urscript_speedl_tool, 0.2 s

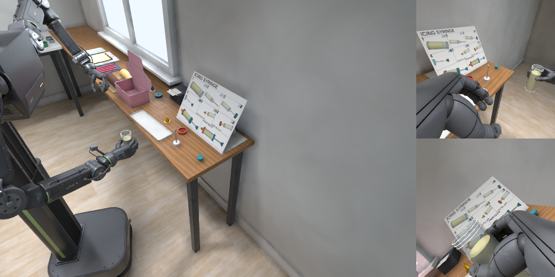R -359 709 836, -4 6 100, 100 -7 5, 32, tips 12 17 104, 17 62 105, 3 61 105, -10 62 102, -24 62 92. L -556 613 1111, 4 71 -71, -100 0 -5, 27, tips 13 -19 104, 20 -59 105, 6 -59 105, -8 -34 55, -18 -33 50. Base. Camera 1725, 0 64 77, 100 0 0

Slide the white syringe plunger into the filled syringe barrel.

speedl(in_tool([-0.005, 0.012, 0.003, 0.00, 0.00, 0.00]), a=5) # right
rq_move(200) # right
set_thumb([0.000, 0.000, 0.000]) # right
set_index([0.000, 0.000, 0.000]) # right
set_middle([0.000, 0.000, 0.000]) # right
set_ring([0.000, 0.000, 0.000]) # right
set_little([0.000, 0.000, 0.000]) # right
speedl(in_tool([-0.004, -0.013, 0.001, 0.00, 0.00, 0.00]), a=5) # left
rq_move(167) # left
set_thumb([0.000, 0.000, 0.000]) # left
set_index([0.000, 0.000, 0.000]) # left
set_middle([0.000, 0.000, 0.000]) # left
set_ring([0.000, 0.000, 0.000]) # left
set_little([0.000, 0.000, 0.000]) # left
set_base([0.189, -0.006, 0.04])
